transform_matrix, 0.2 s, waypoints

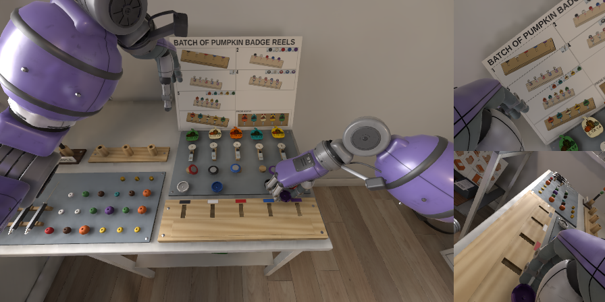R 399 -150 39, 1 0 -100, -5 100 0, 26, tips 15 25 124, 24 66 125, 6 66 125, -10 41 61. L 563 125 236, -1 0 -100, -100 0 1, 96, tips 15 12 123, 21 -106 124, 4 -106 125, -13 -107 122. Base. Head 0 50. Camera 177 0 477, 64 0 -77, 0 -100 0
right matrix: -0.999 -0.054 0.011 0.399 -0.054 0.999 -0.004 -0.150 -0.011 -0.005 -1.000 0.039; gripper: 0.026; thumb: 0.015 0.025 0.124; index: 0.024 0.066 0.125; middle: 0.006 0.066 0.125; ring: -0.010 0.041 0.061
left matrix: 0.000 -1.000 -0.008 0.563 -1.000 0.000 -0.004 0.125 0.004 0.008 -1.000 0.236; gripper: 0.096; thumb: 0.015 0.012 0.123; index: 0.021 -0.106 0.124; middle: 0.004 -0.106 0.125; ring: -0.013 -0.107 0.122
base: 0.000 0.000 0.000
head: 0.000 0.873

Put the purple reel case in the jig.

right matrix: -1.000 -0.027 0.001 0.373 -0.027 1.000 -0.003 -0.179 -0.001 -0.003 -1.000 0.038; gripper: 0.011; thumb: 0.015 0.030 0.124; index: 0.024 0.063 0.125; middle: 0.006 0.064 0.124
left matrix: 0.000 -1.000 -0.007 0.563 -1.000 0.000 -0.002 0.125 0.002 0.007 -1.000 0.236
head: 0.001 0.873
